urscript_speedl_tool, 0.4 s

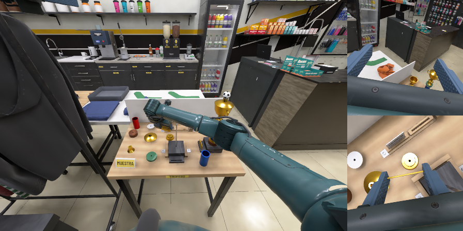R -46 430 507, 19 86 47, 93 0 -38, 59. L -253 -77 423, 73 7 68, 68 3 -73, 110. Base. Camera 559, 0 57 82, 100 0 0

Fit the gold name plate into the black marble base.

speedl(in_tool([-0.176, 0.114, -0.066, 0.14, 0.01, -0.21]), a=5) # right
rq_move(145) # right
speedl(in_tool([0.000, 0.000, 0.000, 0.00, 0.00, 0.00]), a=5) # left
rq_move(0) # left
set_base([0.000, 0.000, 0.000])
